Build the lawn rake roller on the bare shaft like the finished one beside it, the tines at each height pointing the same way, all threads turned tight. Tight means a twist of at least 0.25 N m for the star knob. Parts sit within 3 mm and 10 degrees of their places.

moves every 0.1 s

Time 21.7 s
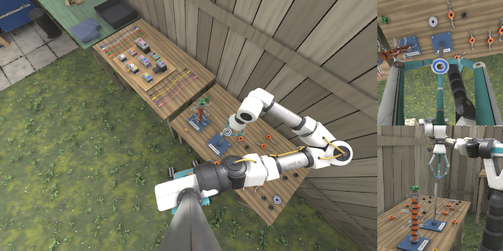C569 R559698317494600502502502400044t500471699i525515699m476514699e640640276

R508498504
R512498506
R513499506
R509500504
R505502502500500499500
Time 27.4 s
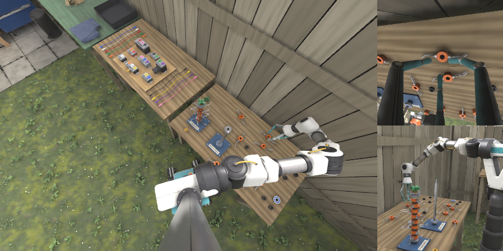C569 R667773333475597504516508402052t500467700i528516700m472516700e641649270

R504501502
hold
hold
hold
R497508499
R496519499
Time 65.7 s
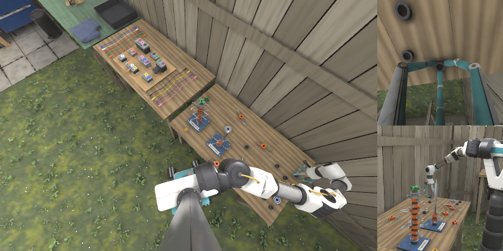C569 R706786260499600495600501503025t500481698i516509698m484509698e636667229

hold
hold
R498498501
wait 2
R494486502e499505497
R489472504e497492488
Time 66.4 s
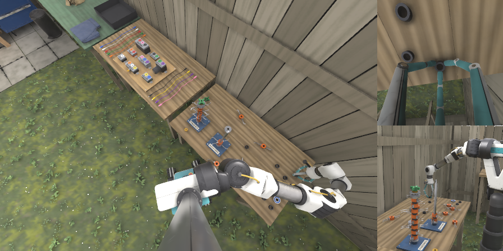C569 R706786260499600495600502503025t500481698i516509698m484509698e636667228

R479457508e496476479
R467447512
R457444517
R450444521e494449482
R446448522e492451485
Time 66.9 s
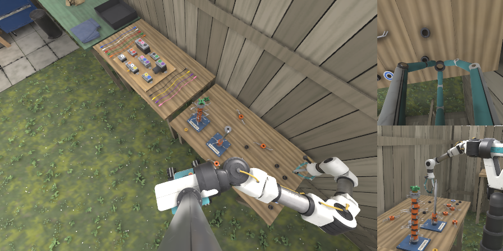C569 R694768266500600495600501503024t500481698i516509698m484509698e633651218

R443451524
R441453525
R439455525500501501500
R438456525500502501500
R438458526500503501500
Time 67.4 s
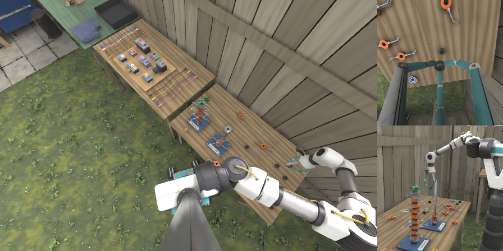C569 R672749275500600495600500502024t500481698i516509698m484509698e628632212

R438459526500504501500e492474498
R437461526500504501500
R437462526500504501500
R436462526500505501500
R436463526500505501500e497484506
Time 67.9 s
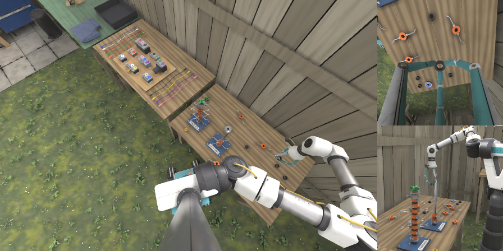C569 R648734285499600495600501497024t500481698i516509698m484509698e625620212

R435464526500505501500e500492506
R435465527500505501500e503494510
R435466527500505501500e505492515
R435467527500505501500i488495496e507490521
R434467527500505501500e509489525
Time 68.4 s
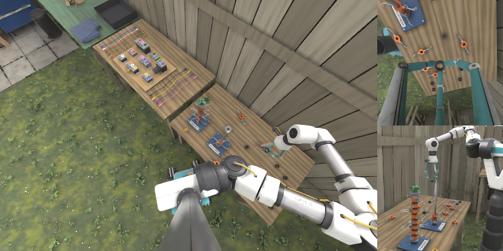C569 R625721295498600495600501490024t500481698i516509698m484509698e625615215

R434468527500505500500e511490530
R433469527500505501500
R433470527500505501500
R433471527500505501500i489493496
R433472527500505501500
